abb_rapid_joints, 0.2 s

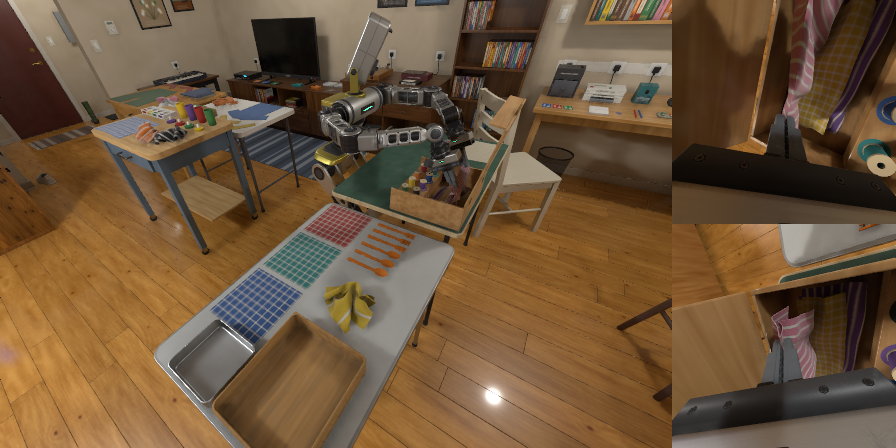R joints 94 37 -88 73 -104 69 -57, 647 -222 147, 50 5 -87, -86 -8 -50, 2. L joints 95 1 -91 57 73 -69 -27, 626 -51 146, 51 -13 -85, -86 -7 -50, 2. Torso joints 292. Base. Camera 899 -1179 728, -52 57 -63, 78 63 -7
T_ROB_R: MoveAbsJ [94.1,36.9,-88.5,72.9,-103.8,68.9,-57.0], vmax, fine, tool0;
T_ROB_R: g_MoveTo 2.2;
T_ROB_L: MoveAbsJ [95.2,0.5,-91.1,57.4,72.6,-69.4,-27.0], vmax, fine, tool0;
T_ROB_L: g_MoveTo 2.0;
Set_torso [291.8];
Set_base [0.0,0.0,0.0];

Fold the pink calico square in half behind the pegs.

T_ROB_R: MoveAbsJ [93.6,35.4,-88.1,69.3,-102.9,67.8,-60.9], vmax, fine, tool0;
T_ROB_R: g_MoveTo 2.3;
T_ROB_L: MoveAbsJ [95.2,-0.3,-91.4,56.3,71.8,-69.5,-25.2], vmax, fine, tool0;
T_ROB_L: g_MoveTo 0.0;
